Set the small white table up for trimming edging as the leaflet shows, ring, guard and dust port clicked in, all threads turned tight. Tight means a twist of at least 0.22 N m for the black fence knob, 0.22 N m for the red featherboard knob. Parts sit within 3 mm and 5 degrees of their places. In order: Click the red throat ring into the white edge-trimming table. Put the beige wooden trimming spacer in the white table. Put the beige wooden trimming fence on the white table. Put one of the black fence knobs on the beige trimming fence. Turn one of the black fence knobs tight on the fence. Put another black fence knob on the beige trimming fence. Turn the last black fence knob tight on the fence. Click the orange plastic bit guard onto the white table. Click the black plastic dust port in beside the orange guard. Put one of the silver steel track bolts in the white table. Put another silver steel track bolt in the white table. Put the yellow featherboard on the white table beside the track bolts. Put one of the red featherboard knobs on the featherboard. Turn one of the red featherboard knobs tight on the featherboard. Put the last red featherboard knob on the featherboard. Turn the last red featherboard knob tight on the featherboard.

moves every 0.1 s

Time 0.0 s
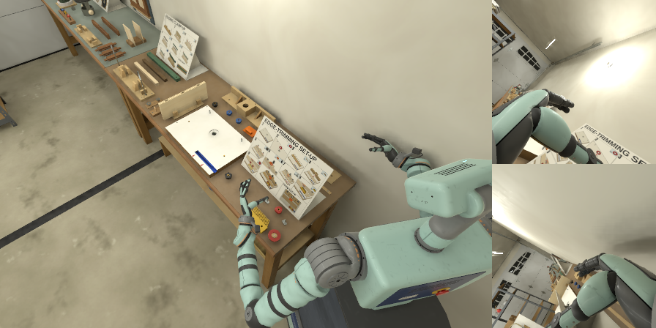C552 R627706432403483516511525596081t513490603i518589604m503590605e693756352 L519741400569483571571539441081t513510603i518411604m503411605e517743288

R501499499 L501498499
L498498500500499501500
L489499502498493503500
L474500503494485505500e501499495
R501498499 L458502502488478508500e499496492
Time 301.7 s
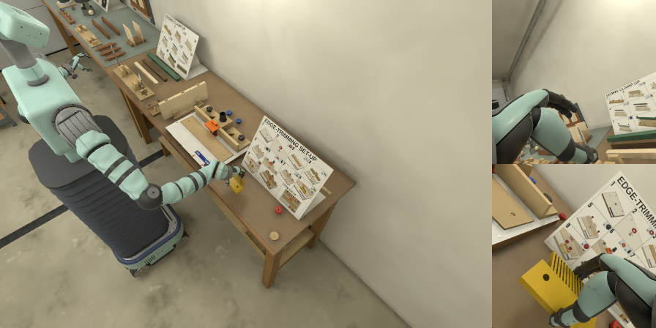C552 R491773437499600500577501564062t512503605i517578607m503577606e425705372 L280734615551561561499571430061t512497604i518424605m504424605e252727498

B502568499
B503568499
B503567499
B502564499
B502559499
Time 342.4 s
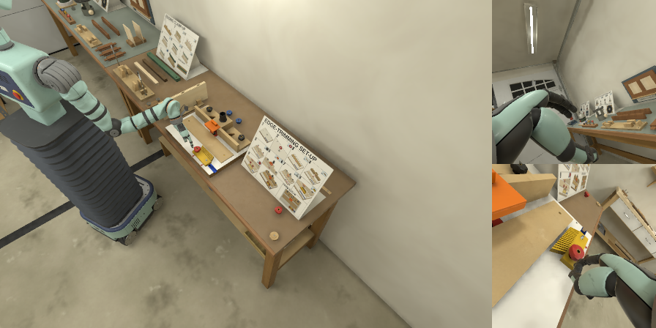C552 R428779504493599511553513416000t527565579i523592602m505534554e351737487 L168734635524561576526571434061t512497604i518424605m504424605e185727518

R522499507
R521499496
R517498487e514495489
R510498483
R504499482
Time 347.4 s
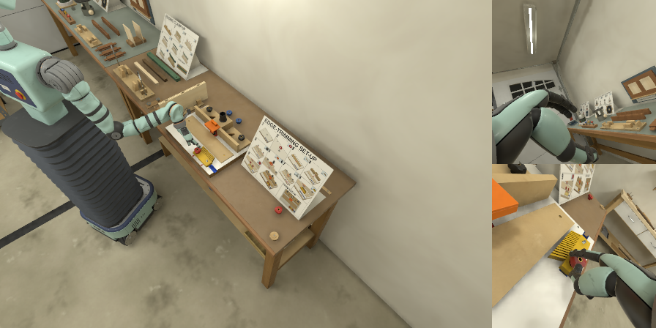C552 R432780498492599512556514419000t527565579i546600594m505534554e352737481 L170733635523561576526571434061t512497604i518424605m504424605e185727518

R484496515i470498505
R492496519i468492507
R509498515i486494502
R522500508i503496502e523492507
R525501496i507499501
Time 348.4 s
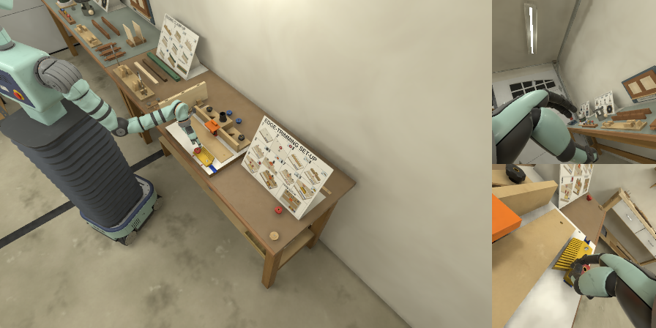C552 R438780499493599512553514416000t527565579i527587603m505534554e359735483 L169734635524561576526571434061t512497604i518424605m504424605e185727518

R488499486i496506498
R484499488i492508498
R481498491i489507499
R479498495i484506500
R479498500i479505501e487504504
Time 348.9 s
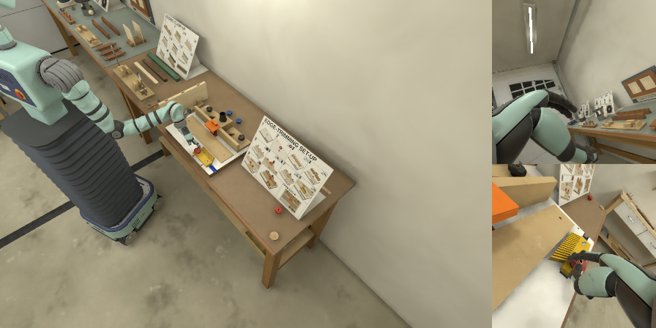C552 R433780498493599512556514418000t527565579i542590599m505534554e353737481 L169734635523561575526571434061t512497604i518424605m504424605e185727518

R480498505i476505501
R491499513i483508498
R503500523i498499500
R515501519i504498501
R523500510i505498501
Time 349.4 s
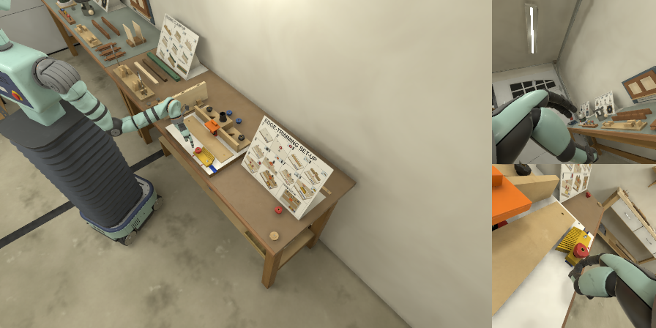C552 R430780505493599511553513416000t527565579i520594601m505534554e354736487 L168734635524561576526571435061t512497604i518424605m504424605e185727518

R522499497i504499501
R517498486
R510498481i501499500
R503498482
R498498483e497502485
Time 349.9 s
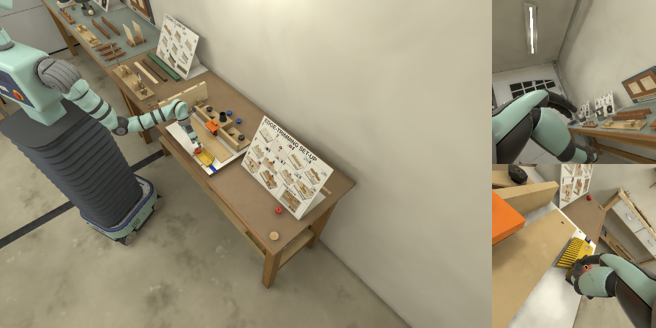C552 R438780500493599512553514416000t527565579i527588603m505534554e360734485 L168734635524561576526571435061t512497604i518424605m504424605e185727518

R494500484i498504499
R489500485
R484500487i493507498
R481499491i488508498
R479498495i484509498
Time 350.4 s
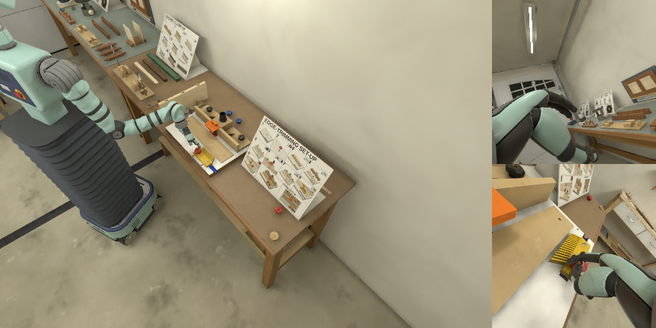C552 R435780497493599512555514418000t527565579i539587602m505534554e354737481 L169734636523561575526571434061t512497604i518424605m504424605e185727518

R479494499i480509499
R482489503i483512497
R490482507i493504499
R496478506i502498501
R500485504i505497502
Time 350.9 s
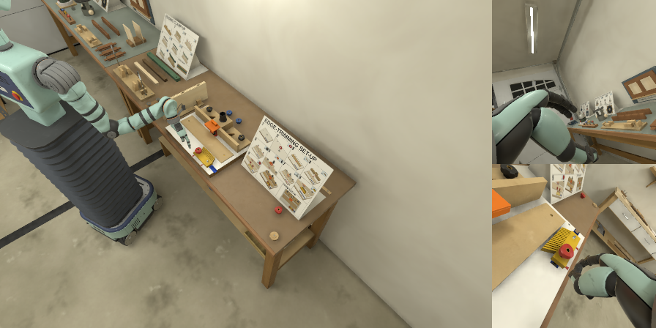C552 R426774498493599512553513416000t527565579i519596600m505534554e348738486 L168734634524561576526571435061t512497604i518424605m504424605e185727518

R501495503
Ri502498500
hold
hold
hold
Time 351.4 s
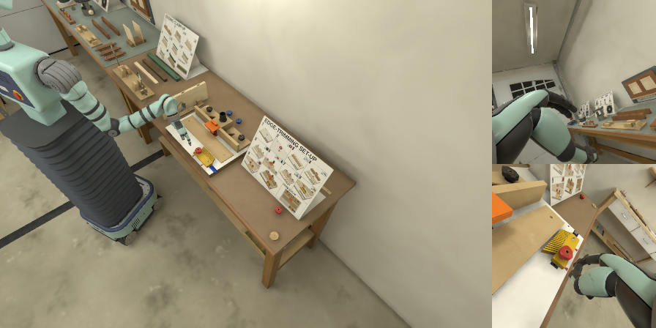C552 R426771499493599511552513416000t527565579i524592602m505534554e349738487 L168734635524561576526571435061t512497604i518424605m504424605e185727518

Rt500499502
Rt499487513i499500501m500498510
Rt495462526i497499502m500508534
Rt490439524i496497503m500535548
Rt488440512m501555539
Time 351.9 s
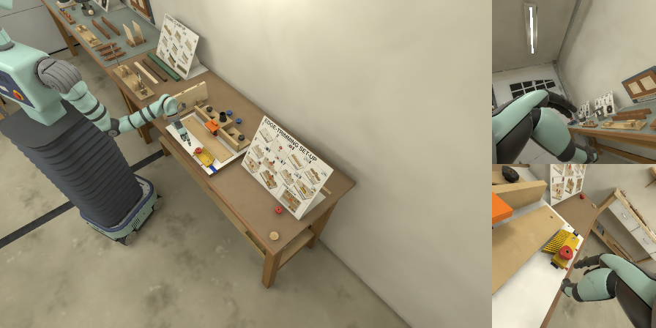C552 R426771500493599511552513416020t523534604i521592603m504540587e349738487 L168734635524561576526571434061t512497604i518424605m504424605e185727518

Rt489457500m501549518
Rt494477496m500527502
Rm500510499
hold
hold
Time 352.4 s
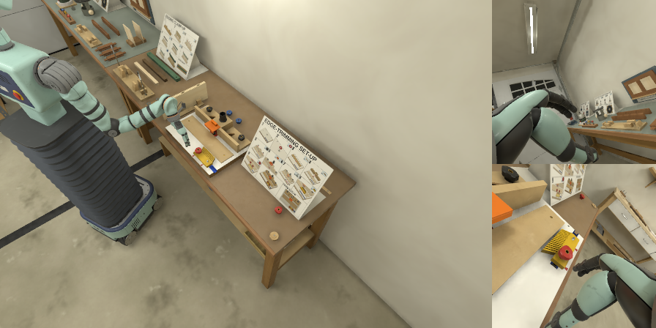C552 R426771499493599511552513416081t513490603i520588605m505589605e349738487 L168734635524561576526571435061t512497604i518424605m504424605e185727518

R502499499500495500500t499506501i500494501m500493500e502499489
R504499498500490499500t499511501i500489500m500488500
R506499497500486499500t500513501i500490500m500488500
R507500496500483499500t500512500i500494499m500488500
R507500495500482498500t500509500i500493499m500495500
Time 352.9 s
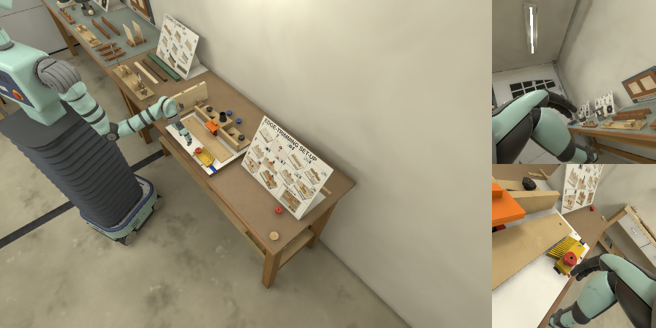C552 R428772498492599509569512428060t513503605i520576606m505576605e350737478 L168734635524561576526571435061t512497604i518424605m504424605e185727518

R507499496500482498500t500504500i500496500m500495500
R507499496501481498500t500503500i500496500m500496500
R507500496500481498500t500504500i500499500m500497500e507492468
R507500496500482498500t501515499i500494500m500494499
R508499496501482499500t500502500i500499500m500498500
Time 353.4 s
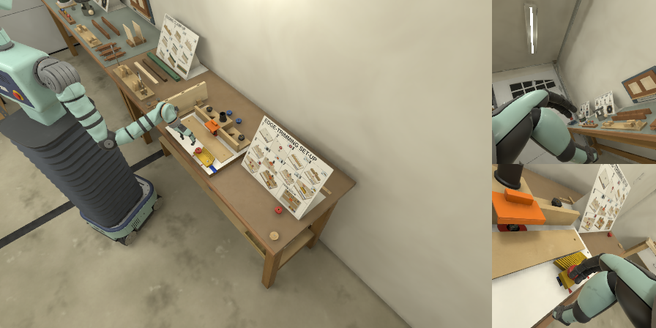C552 R432772496493600506590508456045t513512605i520570605m505569605e353734462 L168734635524561576526571435061t512497604i518424605m504424605e185727518

R508499496501481499500t500497500m500501500
R507500496500481498500
R507500496500482498500
R507499496500482498500
R507499497500481498500
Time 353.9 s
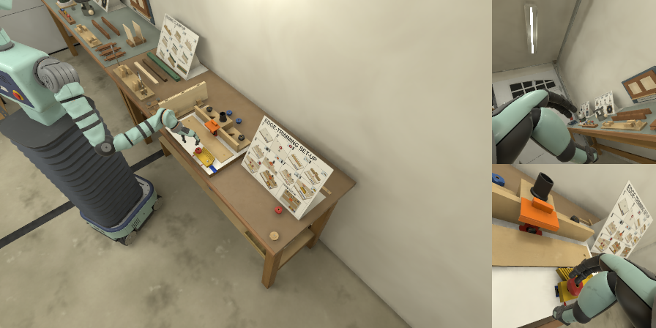C552 R436772493495600503599506491048t513510605i520570606m505570605e356727449 L168734635524561576526571435061t512497604i518424605m504424605e185727518

R507499497500482498500
R507499496500482499500
R507500496500481499500
R507500496500481498500
R507499496500482498500
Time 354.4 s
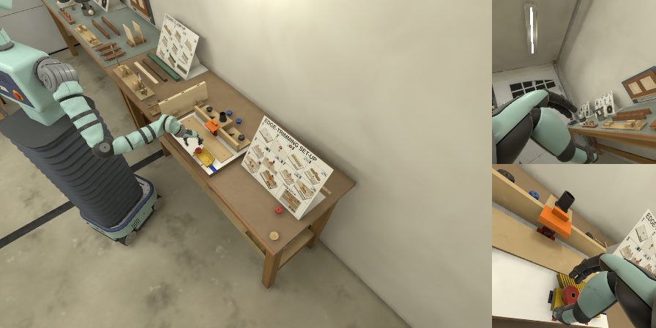C552 R439773491497600501597503523048t513509605i520570606m505570605e362719439 L168734635524561576526571435061t512497604i518424605m504424605e185727518

R507499497500482499500
R507500497500483499500
R505504497501487499500
R503507498501491499500
R502510500500495499500
